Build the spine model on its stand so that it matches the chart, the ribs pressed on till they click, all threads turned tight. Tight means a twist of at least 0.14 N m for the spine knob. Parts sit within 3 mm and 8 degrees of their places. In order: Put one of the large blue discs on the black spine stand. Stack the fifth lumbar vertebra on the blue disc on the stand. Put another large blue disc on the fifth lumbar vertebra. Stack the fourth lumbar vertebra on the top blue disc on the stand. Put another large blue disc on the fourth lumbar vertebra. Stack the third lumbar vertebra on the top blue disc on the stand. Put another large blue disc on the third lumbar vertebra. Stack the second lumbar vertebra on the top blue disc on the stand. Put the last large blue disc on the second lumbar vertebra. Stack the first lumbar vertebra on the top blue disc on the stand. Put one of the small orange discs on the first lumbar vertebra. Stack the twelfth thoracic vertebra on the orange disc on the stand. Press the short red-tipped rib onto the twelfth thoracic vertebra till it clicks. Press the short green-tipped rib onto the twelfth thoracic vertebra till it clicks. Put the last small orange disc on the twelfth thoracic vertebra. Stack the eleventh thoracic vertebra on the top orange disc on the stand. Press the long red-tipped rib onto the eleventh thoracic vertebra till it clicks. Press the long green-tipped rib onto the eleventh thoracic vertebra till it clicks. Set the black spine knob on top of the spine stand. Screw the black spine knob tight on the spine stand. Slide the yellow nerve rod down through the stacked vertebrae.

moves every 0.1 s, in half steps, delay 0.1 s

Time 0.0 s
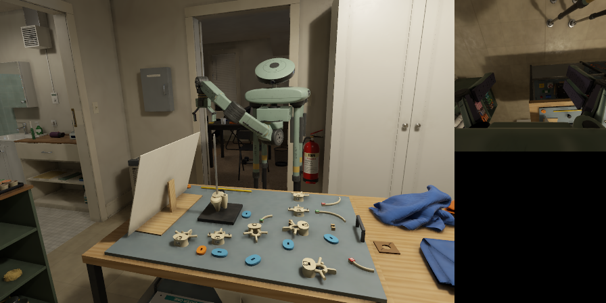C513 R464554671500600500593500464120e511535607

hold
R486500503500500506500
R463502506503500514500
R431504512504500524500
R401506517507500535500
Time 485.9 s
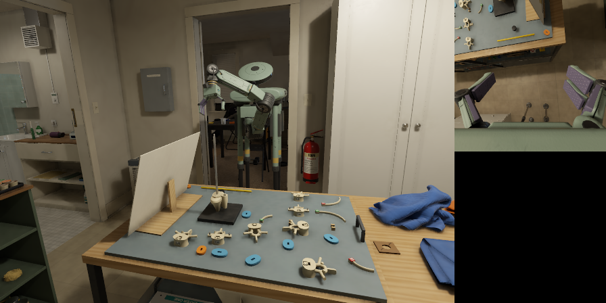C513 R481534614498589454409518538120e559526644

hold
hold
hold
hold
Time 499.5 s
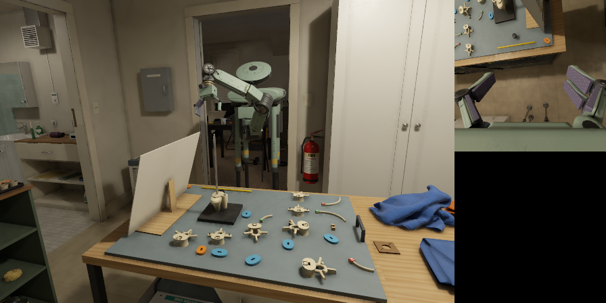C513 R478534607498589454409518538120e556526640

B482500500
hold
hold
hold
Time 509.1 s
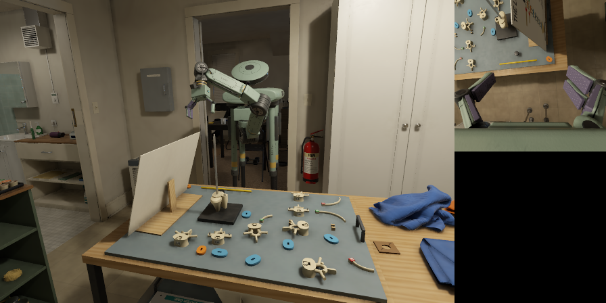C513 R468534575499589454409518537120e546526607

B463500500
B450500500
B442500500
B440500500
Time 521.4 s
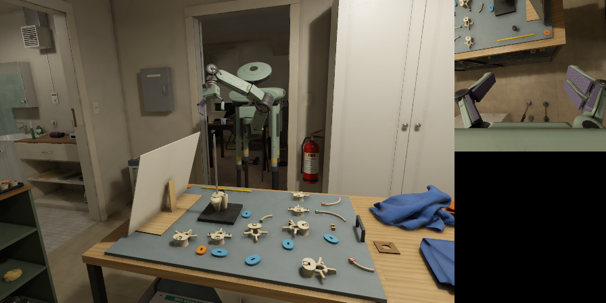C513 R479533611499589454409518537120e556526640

B552500501
B558500501
B559499500
B553499500
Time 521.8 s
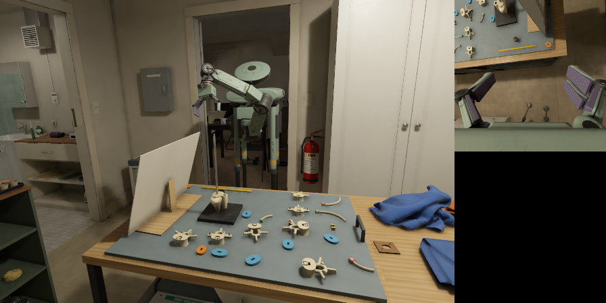C513 R473534590499589454409518537120e550526618

B541500500
B527500500
hold
hold
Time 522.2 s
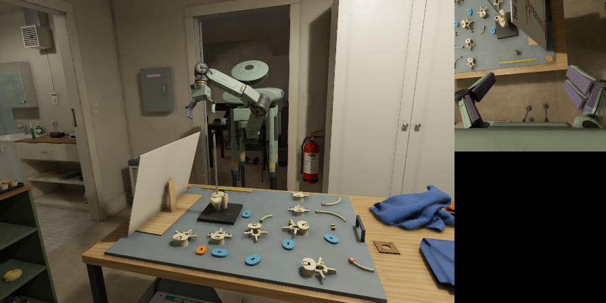C513 R468534575499589455409518537120e546526607

hold
hold
hold
hold
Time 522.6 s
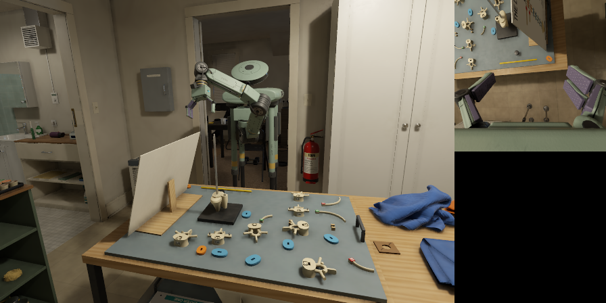C513 R469534575499589454409518537120e546526607

hold
B499500500
B490500500
B476500500
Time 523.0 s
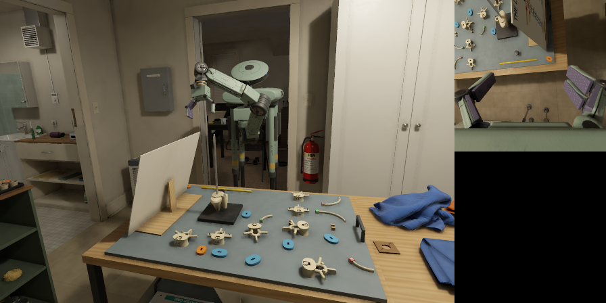C513 R469534575499589454409518537120e547526608

B460500500
B448500500
B442500500
B441500501
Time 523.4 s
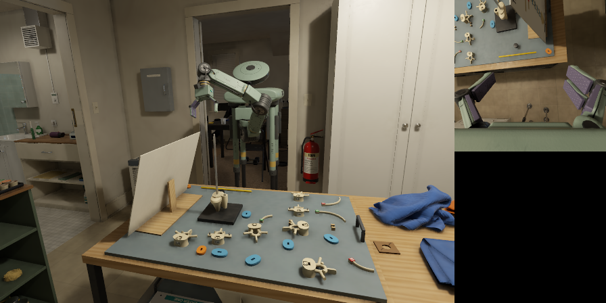C513 R473534592499589454409518537120e552526627

B447500501
B457500500
B471500500
hold
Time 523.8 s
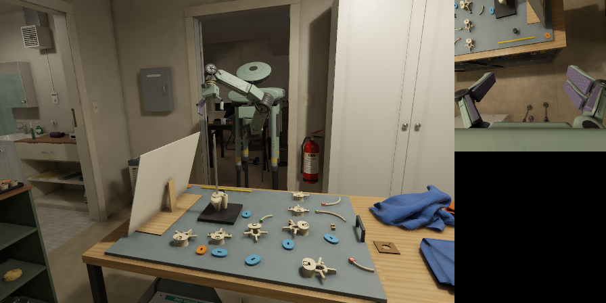C513 R480534612499589454409518537120e558526645

hold
hold
hold
hold
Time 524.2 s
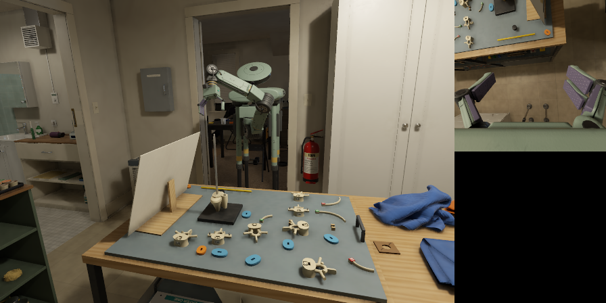C513 R480534612499589454409518536120e558527645

hold
hold
B501500500
B509500500
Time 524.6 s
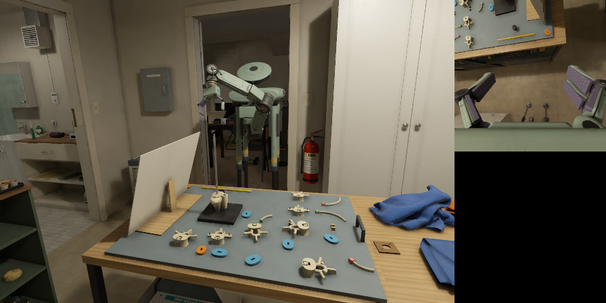C513 R480534613499589454409518536120e558526645

B523500500
B539500500
B551499500
B558499500
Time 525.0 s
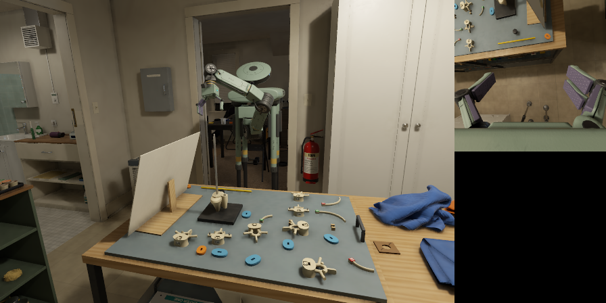C513 R477534603499589454409518536120e554526632

B558499500
B554500500
B544500500
B529500500
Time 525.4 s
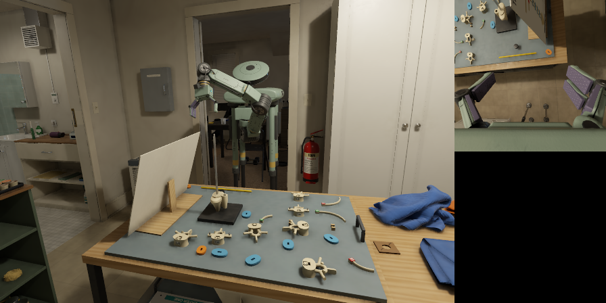C513 R471534582499589454409518536120e548526615

B512500500
hold
hold
hold
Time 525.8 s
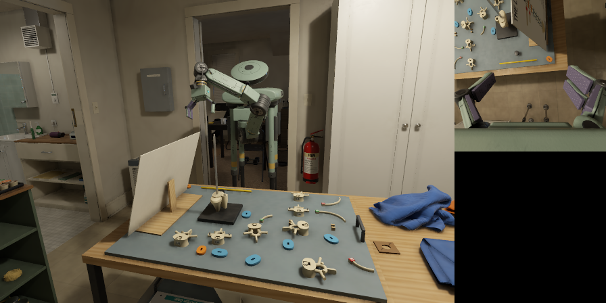C513 R468534575499589454409518537120e546526607

hold
hold
hold
B499500500
B491500500
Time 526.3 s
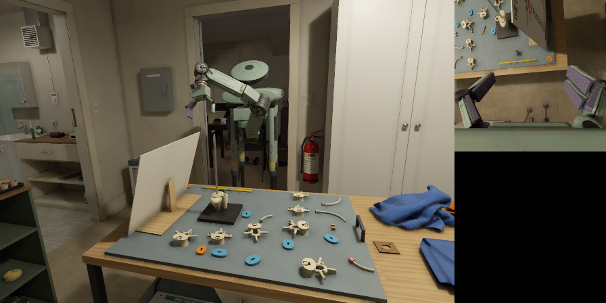C513 R469534575499589454409518536120e546526608

B478500500
B462500500
B449500500
B442500501
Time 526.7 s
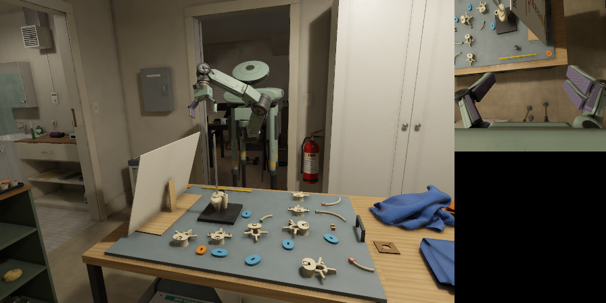C513 R472534588499589455409518537120e550526621

B441500501
B447500500
B455500500
B470500500
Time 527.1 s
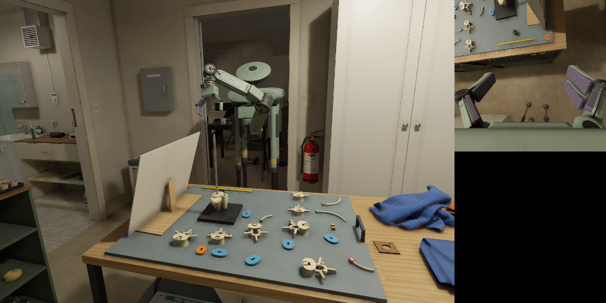C513 R479534610499589454409518536120e557526642

B486500500
hold
hold
hold
